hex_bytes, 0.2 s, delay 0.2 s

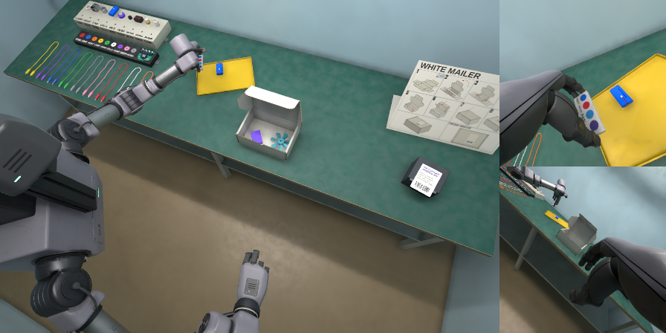R -81 857 25, 5 95 30, 15 -31 94, 51, tips 16 14 124, 23 79 125, 5 80 125, -11 40 66, -27 38 59. L -348 975 964, 0 100 0, 8 0 -100, 85, tips 15 4 124, 25 -96 125, 5 -96 125, -12 -43 56, -28 -40 51. Base. Camera 1109, -9 92 38, 99 10 0

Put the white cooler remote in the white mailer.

80080080080080080077E8008008008008008008008008008008008008008008008879D17EA83482E9D744B800800800800800800800800800800800800800800800800800800
